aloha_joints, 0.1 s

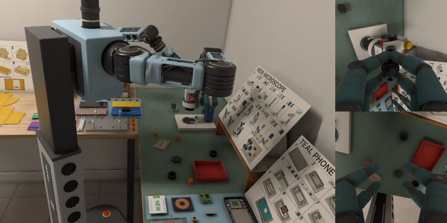R joints 94 61 -97 114 -90 86 -22, 433 -238 1022, -1 0 -100, -25 -97 0, 38, tips 19 -27 131, 19 27 131, -19 27 131, -19 -27 131. L joints 72 45 -72 120 -123 67 38, 513 46 1088, 53 -40 -75, 59 -46 66, 0, tips 19 5 130, 19 -7 131, -19 -9 130, -19 5 130. Torso joints 769. Base. Camera -352 -959 1530, 56 69 -46, 79 -60 7
[1.263, 0.787, -1.259, 2.099, -2.153, 1.166, 0.660, 0.00, 0.019, 0.005, 0.130, 0.019, -0.007, 0.131, -0.019, -0.009, 0.130, -0.019, 0.005, 0.130, 1.634, 1.070, -1.686, 1.997, -1.564, 1.507, -0.391, 0.34, 0.019, -0.027, 0.131, 0.019, 0.027, 0.131, -0.019, 0.027, 0.131, -0.019, -0.027, 0.131, 0.769, 0.000, 0.000, 0.000]

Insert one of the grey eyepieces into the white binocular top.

[1.255, 0.772, -1.268, 2.081, -2.170, 1.157, 0.660, 0.00, 0.018, -0.004, 0.126, 0.019, 0.009, 0.123, -0.019, 0.005, 0.123, -0.019, -0.009, 0.123, 1.634, 1.070, -1.686, 1.998, -1.564, 1.507, -0.391, 0.34, 0.019, -0.027, 0.131, 0.019, 0.027, 0.131, -0.019, 0.027, 0.131, -0.019, -0.027, 0.131, 0.769, 0.000, 0.000, 0.000]
